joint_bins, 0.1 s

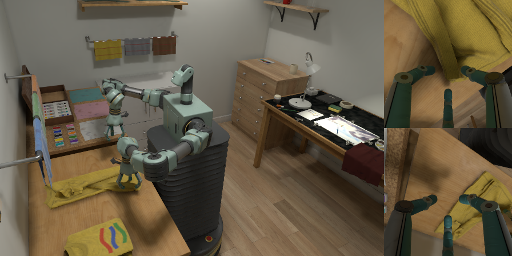R joints 99 41 -80 130 -125 121 139, 395 -162 960, 14 -1 -99, 2 100 -1, 50, tips 0 -33 147, 29 17 147, -28 16 147. L joints 99 36 -105 126 -117 90 -47, 393 130 849, 1 -4 -100, -31 -95 3, 58, tips 0 37 147, 32 -18 146, -32 -18 146. Torso joints 277. Base. Camera 642 1220 1822, -41 -76 -50, -89 45 4

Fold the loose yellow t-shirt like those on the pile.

128 128 128 128 128 128 128 90 128 128 128 128 128 128 128 128 128 125 128 127 127 126 126 126 106 128 128 128 128 128 128 128 128 128 128 128 128 128
